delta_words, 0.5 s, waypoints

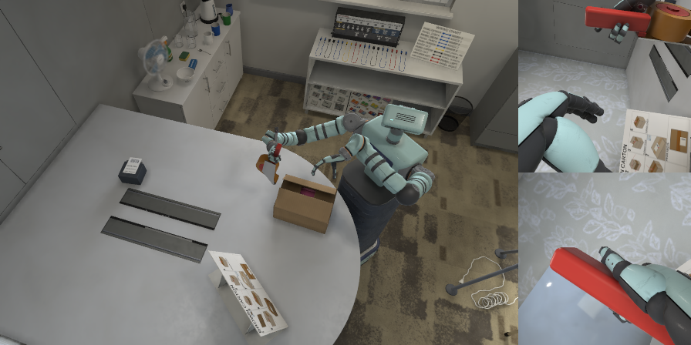R 94 1263 954, 72 -26 -65, -69 -12 -71, 0, tips 56 80 66, 18 40 70, 4 38 63. L 267 1262 862, -29 78 -55, 94 34 -1, 81, tips 13 12 102, 18 -91 103, 4 -92 104. Base. Camera 2758, -1 82 57, 100 2 0

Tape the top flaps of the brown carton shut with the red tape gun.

R left 15 down 30 away 15 tipleft 1t499500501i500498495m500500496 L right 20 down 50 away 10 tipaway 19 ccw 9 tipleft 4 close 1t501510495i500491495m500491495 B500501499
